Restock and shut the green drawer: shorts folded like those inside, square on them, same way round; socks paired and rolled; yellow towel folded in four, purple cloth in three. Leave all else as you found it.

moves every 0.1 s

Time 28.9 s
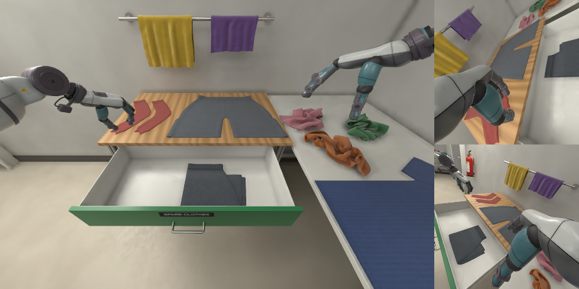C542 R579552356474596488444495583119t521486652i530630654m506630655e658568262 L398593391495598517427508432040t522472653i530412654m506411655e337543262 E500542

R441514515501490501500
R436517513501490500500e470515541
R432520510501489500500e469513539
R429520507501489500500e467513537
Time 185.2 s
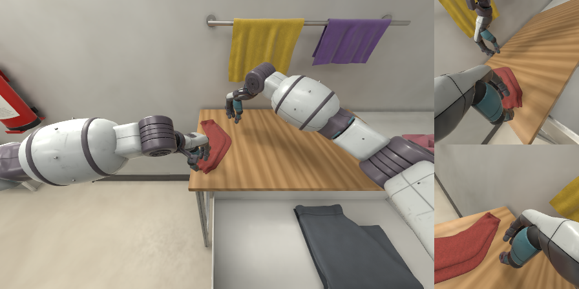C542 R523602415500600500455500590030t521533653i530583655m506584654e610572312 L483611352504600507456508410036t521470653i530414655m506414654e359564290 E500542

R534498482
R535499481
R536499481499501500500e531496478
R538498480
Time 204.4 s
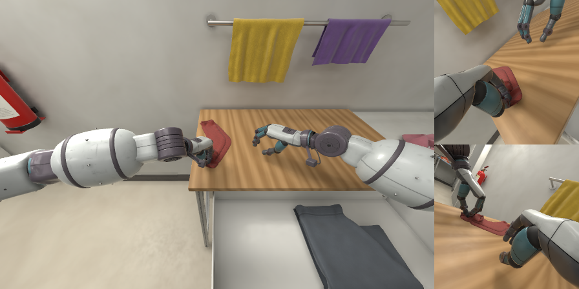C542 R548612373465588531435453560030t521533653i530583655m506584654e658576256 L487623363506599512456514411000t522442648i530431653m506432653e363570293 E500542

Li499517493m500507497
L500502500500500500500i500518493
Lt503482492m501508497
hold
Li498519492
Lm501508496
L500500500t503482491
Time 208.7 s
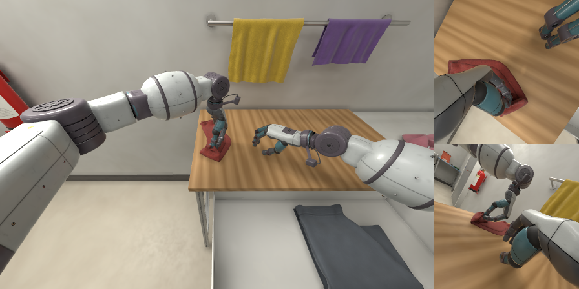C542 R548612373465589531435453560030t521533653i530583655m506584654e658576256 L496615381470574440467433433000t523441649i532432654m507435653e413553327 E500542

L503503507498500501500
L503503507
L504503507499500501500
L503503506499500501500
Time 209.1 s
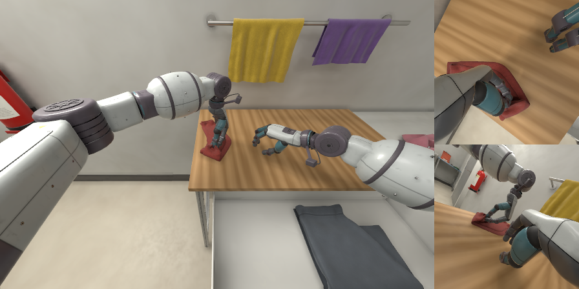C542 R548612373465589531435454560030t521533653i530583655m506584654e658576256 L497616384470572438468431435000t523441649i532432654m507435653e417554328 E500542

L502502504
L501501501500500500500
hold
hold
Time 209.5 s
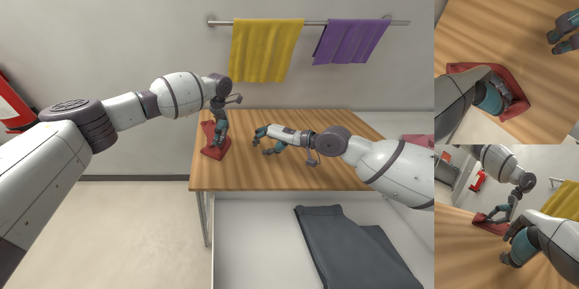C542 R548612373465589531435453560030t521533653i530583655m506584654e658576256 L498617385469572438468431435000t523441649i532432654m507435653e419554329 E500542

hold
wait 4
Lt501491496i497513494m500502498
L500499501t499508502i498500499m499493501
Lt499520504i499491500m499487502
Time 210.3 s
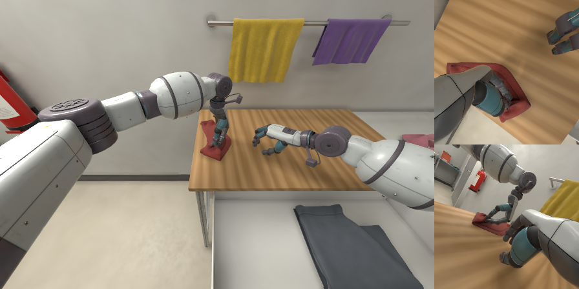C542 R548612373465589531435453560030t521533653i530583655m506584654e658576256 L498616385469572438468431435000t522442649i531431654m506434652e419554329 E500542

Lt499523504i500490500m500486502
Lt500516503i499491501
Lt500506501m500497500
hold
hold
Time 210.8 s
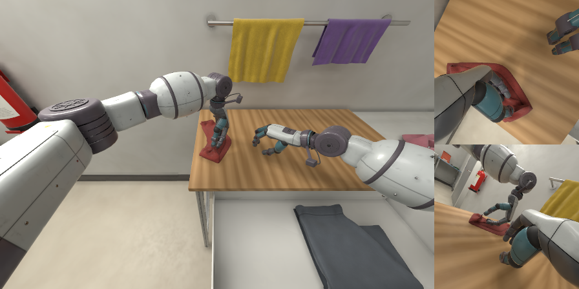C542 R548612373465589531435453560030t521533653i530583655m506584654e658576256 L498616385469572438468431435022t522463653i530421654m506421654e419554329 E500542

hold
L500499500
hold
L501498501
L501498502
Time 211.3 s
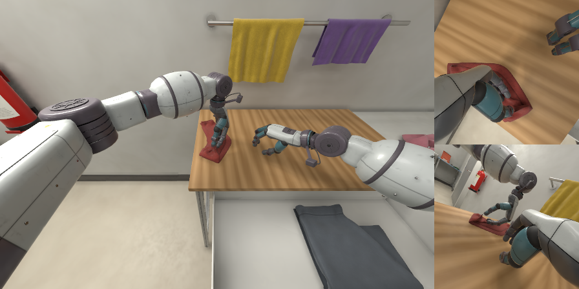C542 R548612373465589531435453560030t521533653i530583655m506584654e658576256 L498616385469572438468431435022t522463653i530421654m506421654e419554329 E500542

L501497502t500502500i500498500m500498500
L502495505502500499500
L504491509505500497500
L505488510506500497500e496491500
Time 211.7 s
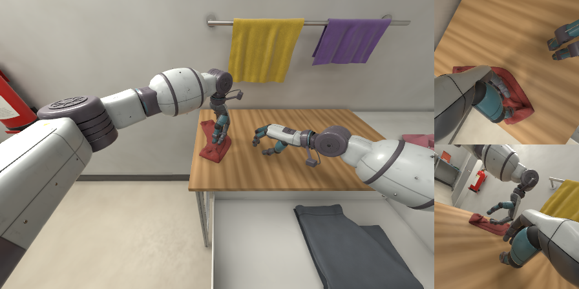C542 R548612373465589531435453560030t521533653i530583655m506584654e658576256 L499614387471575440467433433026t522465653i530419654m506419654e419553329 E500542

L504488509507500497500t500502500i500498500m500498500e493491499
L502489504511500495500t500505500i500495500m500495500e480494495
L499489499514500493500t500508500i500492500m500492500
L497489494516500492500t500510500i500490500m500490500
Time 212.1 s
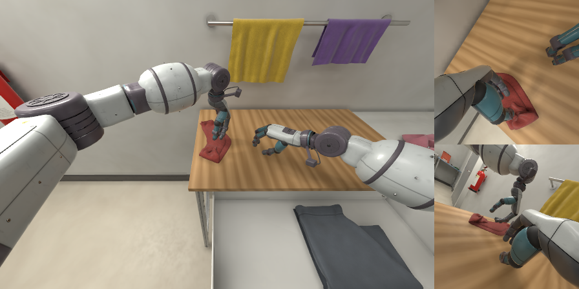C542 R548612373465588531435453560030t521533653i530583655m506584654e658576256 L500609390477586455462450422038t521471653i530413654m506413654e412550327 E500542

L496490492516500491500t500508500
L495490491516500491500
L494491489515499492500
L493492485515499492500
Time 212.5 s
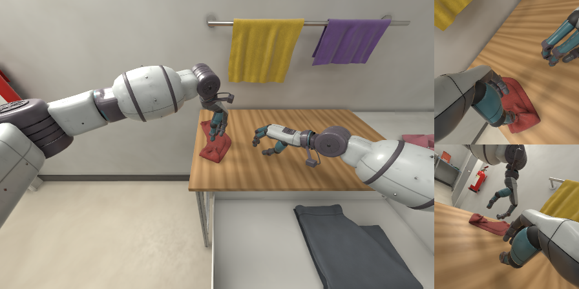C542 R548612373465588531435453560030t521533653i530583655m506584654e658576256 L499605387488597477458474413050t521477653i530407654m506407654e395551321 E500542

L492493483515500492500e461503479
L490493480516500492500
L489493479515500492500
L492496485509500495500
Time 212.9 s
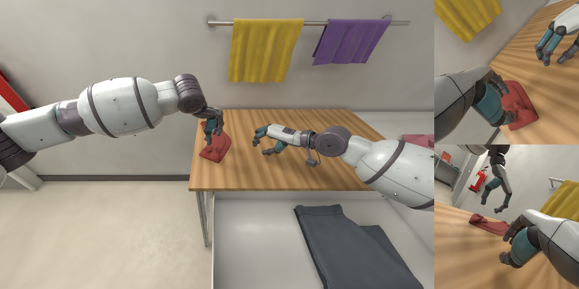C542 R548612373465588531435453560030t521533653i530583655m506584654e658576256 L495602379500600500456500410050t521477653i530407654m506407654e379553311 E500542

hold
hold
hold
hold
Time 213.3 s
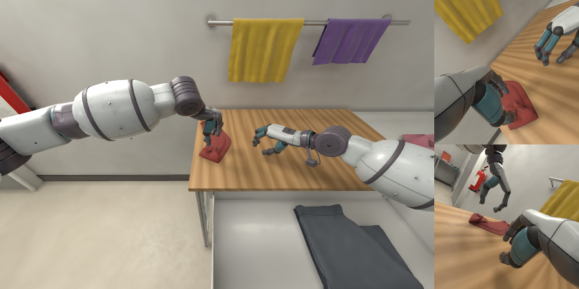C542 R547612373465589531435453560030t521533653i530583655m506584654e658576256 L495602379500600500456500410050t521477653i530407654m506407654e377554309 E500542

hold
L500499499
hold
L500500500
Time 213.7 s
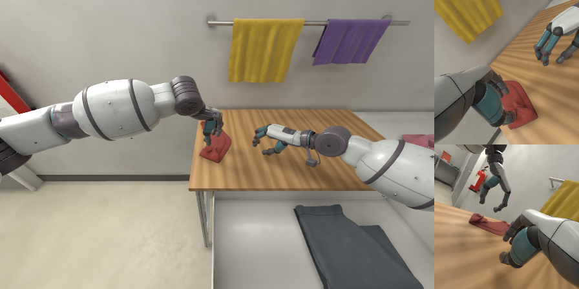C542 R548612373465589531435453560030t521533653i530583655m506584654e658576256 L495602379500600500456500410050t521477653i530407654m506407654e377554309 E500542

hold
hold
hold
L496503492503500498500t500496500i500503500m500503500
L492507485506500497500i500502500m500501500
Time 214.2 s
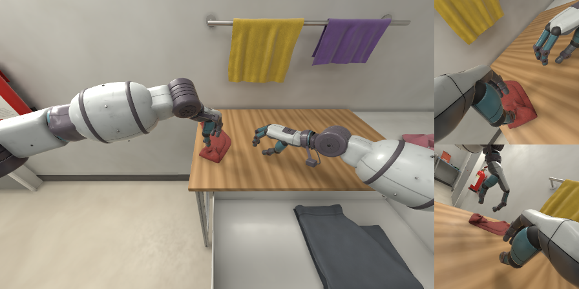C542 R547612373465588531435453560030t521533653i530583655m506584654e658576256 L494602377502600503456503410047t522476653i530408654m506408654e375555308 E500542

L490511483507500497500t501489498i500506499m500503499
L492512485507500497500t500499500i500502500m500502500
L495514489506500496500t500496500i500503500
L497515493506500496500t499504501i500499501m500500501e489511487
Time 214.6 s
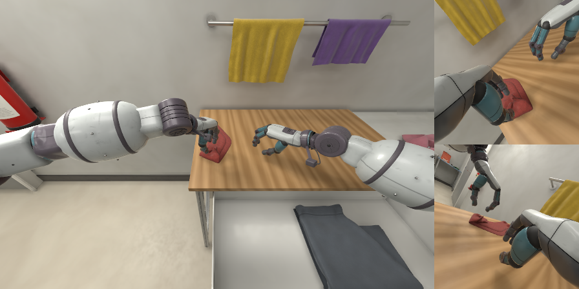C542 R548612373465588531435453560030t521533653i530583655m506584654e658576256 L491608372507599513457515411039t522471653i530412654m506410654e368560301 E500542

L498517496505500498500m500501500
L499517497503500499500
L499520498502500499500m500501500
L499519500502500499500
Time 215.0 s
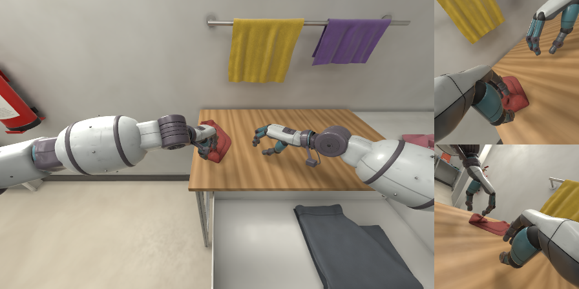C542 R548612373465588531435453560030t521533653i530583655m506584654e658576256 L491615371509598518457520412042t521473653i530411655m506411654e366565298 E500542

L499513500
L500505500
hold
hold
hold
